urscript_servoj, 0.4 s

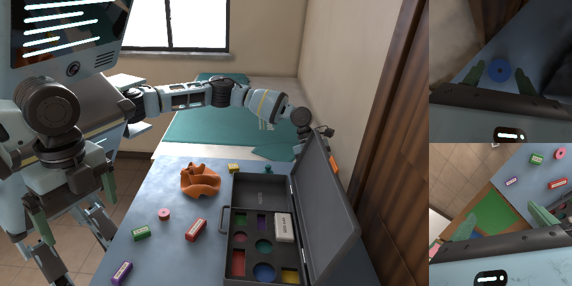R joints 153 35 -88 110 -59 99 -102, 412 -130 243, 0 0 -100, 0 100 0, 110. L joints 123 66 -101 62 123 -51 133, 652 528 28, 54 -32 -77, -51 -86 0, 66. Torso joints 335. Base. Camera 818 -294 603, -51 70 -50, 81 59 0
servoj([2.6645, 0.6131, -1.5323, 1.9211, -1.0345, 1.7350, -1.7793]) # right
rq_move(0) # right
servoj([2.1464, 1.1526, -1.7649, 1.0884, 2.1468, -0.8877, 2.3218]) # left
rq_move(101) # left
set_torso([0.335])
set_base([0.000, 0.000, 0.0000])

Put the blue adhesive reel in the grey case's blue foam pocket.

servoj([2.1432, 1.1505, -1.7632, 1.0850, 2.1481, -0.8861, 2.3196]) # left
rq_move(194) # left
